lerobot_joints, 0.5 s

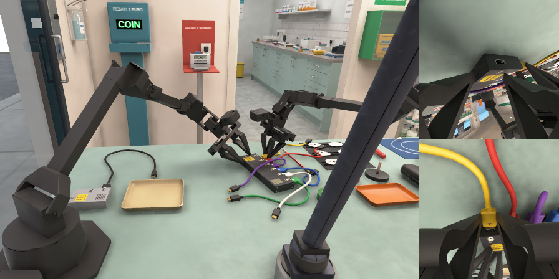R joints 39 58 36 19 81 -74, 489 -37 21, -13 31 -94, -94 -35 1, 19. L joints 32 47 68 57 67 -130, 453 43 30, -29 -73 -62, 74 -58 33, 41. Camera -354 178 426, 92 -2 -38, -2 -100 1
{"right_j1.pos": 39.0, "right_j2.pos": 58.4, "right_j3.pos": 35.8, "right_j4.pos": 19.2, "right_j5.pos": 80.6, "right_j6.pos": -73.8, "right_grip.pos": 29, "left_j1.pos": 31.7, "left_j2.pos": 47.5, "left_j3.pos": 68.2, "left_j4.pos": 57.0, "left_j5.pos": 67.2, "left_j6.pos": -130.3, "left_grip.pos": 63}

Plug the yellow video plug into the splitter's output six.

{"right_j1.pos": 39.5, "right_j2.pos": 60.0, "right_j3.pos": 32.4, "right_j4.pos": 18.9, "right_j5.pos": 82.1, "right_j6.pos": -72.5, "right_grip.pos": 22, "left_j1.pos": 31.7, "left_j2.pos": 47.5, "left_j3.pos": 68.2, "left_j4.pos": 57.0, "left_j5.pos": 67.2, "left_j6.pos": -130.3, "left_grip.pos": 62}
